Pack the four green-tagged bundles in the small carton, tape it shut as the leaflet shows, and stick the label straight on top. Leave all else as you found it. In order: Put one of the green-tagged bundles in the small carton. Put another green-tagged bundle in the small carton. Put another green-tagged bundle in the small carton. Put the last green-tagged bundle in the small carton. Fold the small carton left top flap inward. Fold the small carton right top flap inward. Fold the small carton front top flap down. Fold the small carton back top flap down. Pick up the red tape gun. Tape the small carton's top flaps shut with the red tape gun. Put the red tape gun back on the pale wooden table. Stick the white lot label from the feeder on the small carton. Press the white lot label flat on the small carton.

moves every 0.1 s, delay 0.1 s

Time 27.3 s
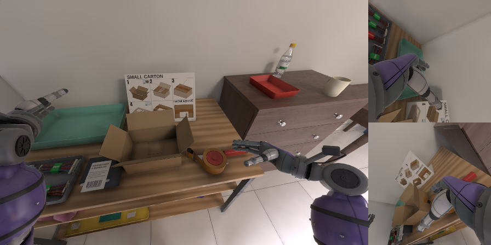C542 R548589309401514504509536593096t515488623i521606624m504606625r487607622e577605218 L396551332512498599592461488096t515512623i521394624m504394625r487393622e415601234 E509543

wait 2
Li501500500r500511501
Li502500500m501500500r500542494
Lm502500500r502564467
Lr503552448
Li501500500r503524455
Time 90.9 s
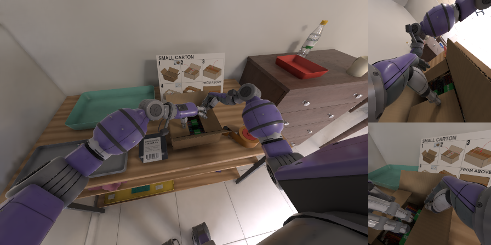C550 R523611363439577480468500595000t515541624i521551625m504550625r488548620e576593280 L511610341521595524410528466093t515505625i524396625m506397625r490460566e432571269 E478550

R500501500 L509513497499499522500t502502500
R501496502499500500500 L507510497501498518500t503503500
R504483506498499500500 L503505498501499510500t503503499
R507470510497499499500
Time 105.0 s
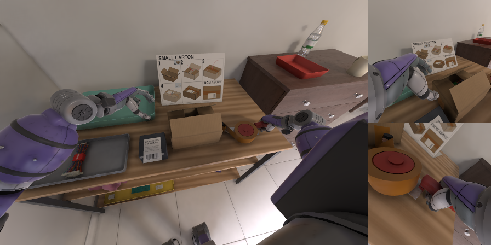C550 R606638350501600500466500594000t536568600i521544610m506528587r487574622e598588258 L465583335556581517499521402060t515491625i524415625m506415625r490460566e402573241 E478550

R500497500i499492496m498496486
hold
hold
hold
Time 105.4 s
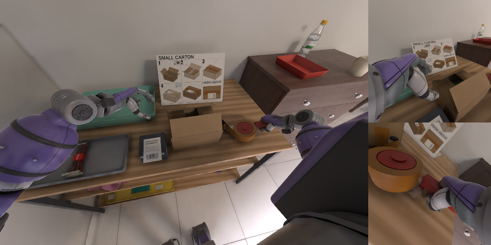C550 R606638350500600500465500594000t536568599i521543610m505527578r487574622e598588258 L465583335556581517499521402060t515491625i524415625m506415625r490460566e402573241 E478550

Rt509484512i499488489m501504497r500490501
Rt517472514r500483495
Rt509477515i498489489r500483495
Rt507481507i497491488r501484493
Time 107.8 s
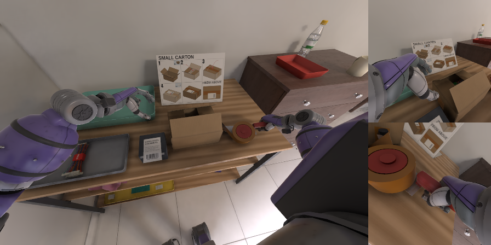C550 R606638350500600500466500594000t540566606i519537584m505533573r491528570e598588258 L465583335556581517499521402060t515491625i524415625m506415625r490460566e402573241 E478550

Rt502504497r500502495
R500498499t502505496
R501492500
R502483500
R503468501
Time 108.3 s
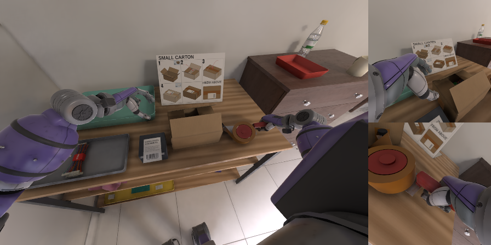C550 R607636350501600500466500594000t543567605i519537584m505533572r491529568e599587257 L465583335556581517499521402060t515491625i524415625m506415625r490460566e402573241 E478550

R504456500
R505451501
R505454501
R504462501
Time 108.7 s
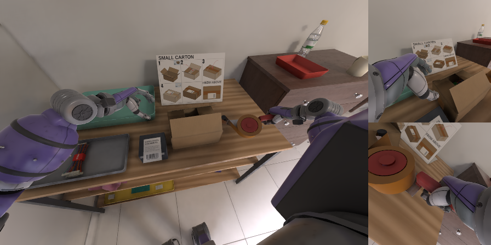C550 R608619351501600500466500594000t543567604i519537584m504533572r491529568e604581258 L465583335556581517499521402060t515491625i524415625m506415625r490460566e402573241 E478550

R502475500
R501487500
hold
hold
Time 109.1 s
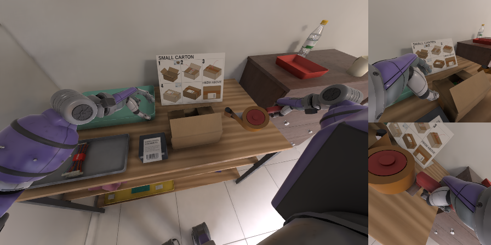C550 R609610351501600500466500594000t543567604i519537584m504533572r491529568e606579259 L465583335556581517499521402060t515491625i524415625m506415625r490460566e402573241 E478550

hold
R500499500500500503500
R500498500500499502500 L501500500t500502500i500498500m500498500
R502493502502499499500 L507501502499498499500t500507500i500494500m500494500
R505486505505498494500 L515502505498497498500t500506500
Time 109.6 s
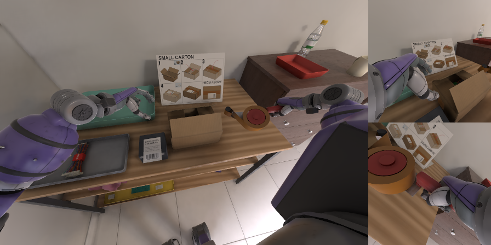C550 R609610351501600501465500594000t543567604i519537584m504533572r491529568e606579259 L466583336556581517499521402062t515492625i524414625m506414625r490460566e403573242 E478550

R510475511510496488500 L528504509497495497500
R513466515514494483500 L538506513495492496500
R510460518516491480500 L546507515494491495500
R504461518515489480500 L546507515494491495500e537510524
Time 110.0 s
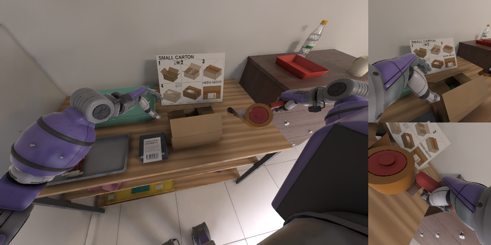C550 R614599357521596518458493590000t543567604i519537584m504533572r491529568e608576258 L478585340559579517509515401072t515497625i524410625m506410625r490460566e414578251 E478550

R497462519514488480500 L543511514495492495500e536509520
R490466520513486480500 L534515511496493496500
R482470520513484480500 L524523506
R477473520512482481500 L514528503
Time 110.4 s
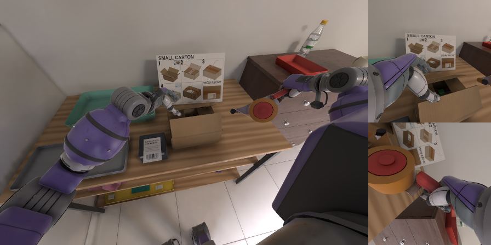C550 R613584366543579543438491578000t543567604i519537584m504533572r491529568e610573260 L495590346562576518520507402072t515497625i524410625m506410625r490460566e426582256 E478550

R472477517511481483500 L506527502
R467481516511480484500 L503525501
R462485513511479484500 L501524501
R461488510511478485500 L499522501
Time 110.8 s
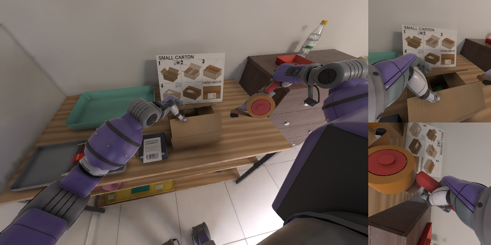C550 R601574374546558567418499558000t543567604i519537584m505533572r491529568e611570262 L498601347562576518520507402073t516497625i524410625m506409625r490460566e429586254 E478550

R458491507510477485500 L499524500
R458494504510478486500 L499523501
R457496500510478487500e503494501 L499522501t497500500e501504496
R458498498510478488500 L499521500e501503497
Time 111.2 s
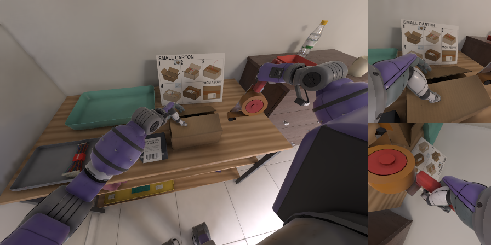C550 R583570378532536588405512530000t543567604i519537584m505533572r491529568e613568263 L498609347562576518520507402073t518497625i524410625m507409625r490460566e431588252 E478550

R467499498508482491500 L499516499t495500499e501503497
R478499499505488494500 Lm498499500e501502498
R489499500502494497500 Lt494501499
Lt493502500m497499501
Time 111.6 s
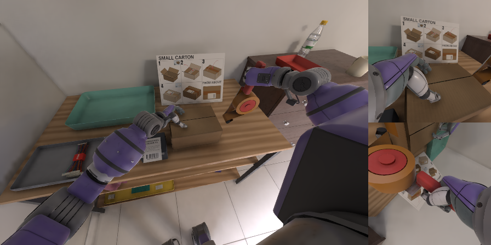C550 R570569377515522596403522510000t543567604i519537584m505533572r491529568e614565263 L498612347563576519520508402071t518496624i524410625m508410625r490460566e431588252 E478550

R500500501499499500500
Lt492502500m497498501
R500499500499500499500
Lt492503499
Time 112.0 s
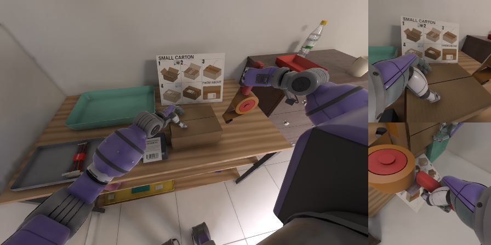C550 R570569377514522597403522509000t543567604i519537584m505533572r491529568e614565263 L498612347563576519520508402071t517496625i524410625m507410625r490460566e430588252 E478550

Lt491503499
hold
Lt491504499m498497501
R500500501 Lt491504499
R500501502
Lt490504499
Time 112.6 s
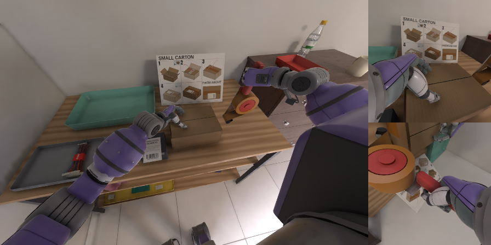C550 R570569377514522596403523509000t543567604i519537584m505533572r491529568e614565263 L498612347563576519520508402071t516496624i524410625m506410625r490460566e431588252 E478550

Lt490505499m498496501
hold
hold
Lm499496500
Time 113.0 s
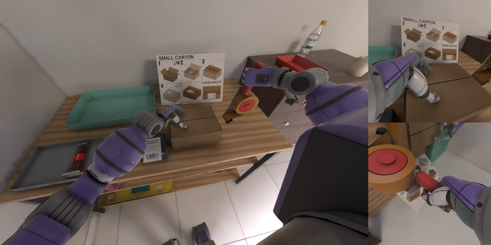C550 R570569377514522597403523509000t543567604i519537584m505533572r491529568e614565264 L498612347563576519520508402072t515497625i524410625m506410626r490460566e431588252 E478550

R496502500 Lt491504498
R489506499 Lm499496500
R483510499
R481512499500499500500
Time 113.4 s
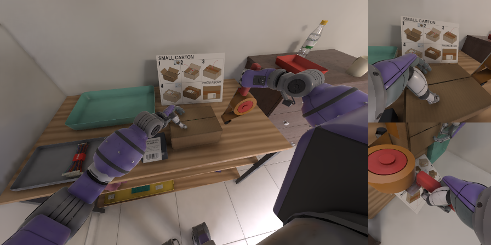C550 R566572377514522596403523509000t543567604i519537584m505533572r491529568e613566264 L498612347563576519520508402073t514497624i524410625m506409625r490460566e431588252 E478550

R481510498500499501500 Lt492504499
R480505497499499503500
R480500497498500504500
R481497497
